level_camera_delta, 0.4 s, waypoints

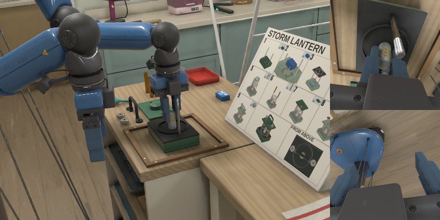R -165 379 721, 1 100 0, 10 0 -99, 94. L -18 466 1018, 0 100 0, -94 0 -35, 20. Base. Camera 539, -3 40 92, 100 8 0

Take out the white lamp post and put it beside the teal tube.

R500500500 L495436502500500500490 B500500500
